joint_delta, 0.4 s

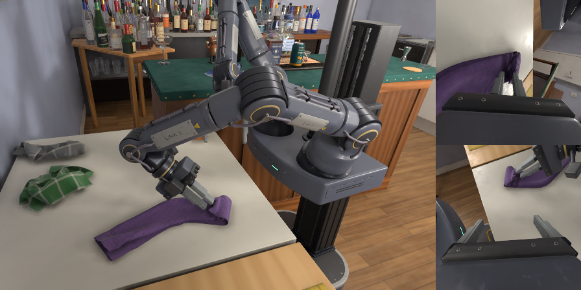R joints 18 22 41 139 -15 4 -38, 334 -9 888, 25 62 -75, 93 -37 0, 110. L joints -4 70 15 60 -39 110 -90, 467 164 816, -64 41 -65, -55 35 76, 18. Torso joints 443. Base. Camera 685 681 1301, -37 -79 -49, -91 40 4

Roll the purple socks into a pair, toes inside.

R500500501500500500500500 L505430526549505421510509
